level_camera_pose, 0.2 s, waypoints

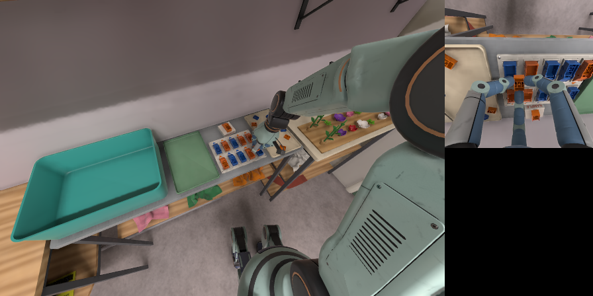R 152 533 370, -14 98 11, -98 -15 10, 20, tips 0 -17 146, 16 9 147, -15 9 146. Camera 592, 0 83 56, 100 0 0
R538633343486598511402485510020t500500500i500500500m500500500

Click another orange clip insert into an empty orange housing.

R534634338484598512402482510005t500504498i495496498m505497498
